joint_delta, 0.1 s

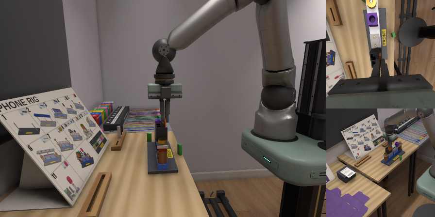R joints -39 20 -38 112 15 53 83, 488 55 970, 0 0 -100, -100 -1 0, 3. Torso joints 485. Base. Camera 548 654 1129, -9 -98 -20, -100 9 -1

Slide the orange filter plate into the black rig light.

R504507504508507485494501 B500500500
